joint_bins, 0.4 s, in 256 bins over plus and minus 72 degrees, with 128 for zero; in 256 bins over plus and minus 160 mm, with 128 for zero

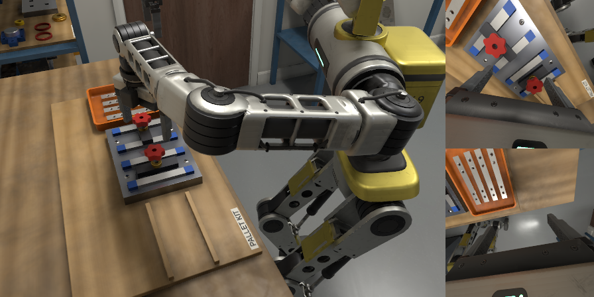R joints 123 47 -119 74 -68 93 2, 508 -338 1049, 0 0 -100, 34 -94 0, 110. L joints 100 14 -94 77 -80 91 -63, 491 30 974, 0 0 -100, -82 57 0, 107. Torso joints 371. Base. Camera 340 728 1520, -2 -75 -67, -100 3 0

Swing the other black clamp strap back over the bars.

128 128 128 128 128 128 128 255 131 144 125 145 129 126 204 249 128 128 128 128
